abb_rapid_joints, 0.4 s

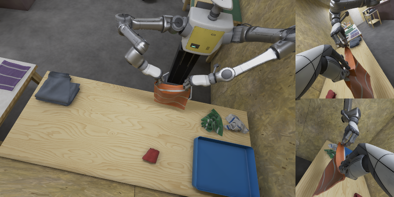R joints 59 86 -37 108 136 -67 -41, 554 -289 405, 0 26 -97, 20 95 25, 0, tips 19 49 132, 26 55 136, 7 60 135, -12 51 132. L joints 128 44 -126 114 50 12 69, 553 -101 404, 0 -27 -96, -22 94 -26, 0, tips 18 -46 133, 26 -58 135, 5 -57 136, -11 -52 131. Torso joints 772. Base. Camera 1043 -322 1150, -43 -1 -90, -18 98 8
T_ROB_R: MoveAbsJ [58.9,85.6,-36.8,107.8,136.2,-66.9,-41.3], vmax, fine, tool0;
T_ROB_R: g_MoveTo 0.0;
T_ROB_R: Set_thumb [18.5,49.4,132.4];
T_ROB_R: Set_index [26.0,54.8,135.7];
T_ROB_R: Set_middle [6.8,59.5,134.7];
T_ROB_R: Set_ring [-11.5,50.8,131.7];
T_ROB_L: MoveAbsJ [128.1,44.0,-125.7,113.8,50.2,11.9,69.0], vmax, fine, tool0;
T_ROB_L: g_MoveTo 0.0;
T_ROB_L: Set_thumb [17.8,-45.7,133.3];
T_ROB_L: Set_index [26.1,-58.1,135.2];
T_ROB_L: Set_middle [4.9,-56.5,135.5];
T_ROB_L: Set_ring [-11.1,-51.8,130.9];
Set_torso [771.8];
Set_base [0.0,0.0,0.0];

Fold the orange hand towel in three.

T_ROB_R: MoveAbsJ [58.9,85.6,-36.9,107.7,136.2,-67.0,-41.3], vmax, fine, tool0;
T_ROB_R: Set_thumb [23.5,86.3,109.4];
T_ROB_R: Set_index [19.0,29.7,122.3];
T_ROB_R: Set_middle [5.7,46.2,128.3];
T_ROB_R: Set_ring [-11.5,51.7,131.7];
T_ROB_L: MoveAbsJ [128.1,43.8,-125.8,113.6,50.2,12.1,69.1], vmax, fine, tool0;
T_ROB_L: Set_thumb [23.7,-86.2,108.8];
T_ROB_L: Set_index [19.7,-34.1,123.0];
T_ROB_L: Set_middle [5.4,-41.9,127.5];
T_ROB_L: Set_ring [-11.1,-52.1,130.9];
Set_base [14.9,-51.5,0.1];
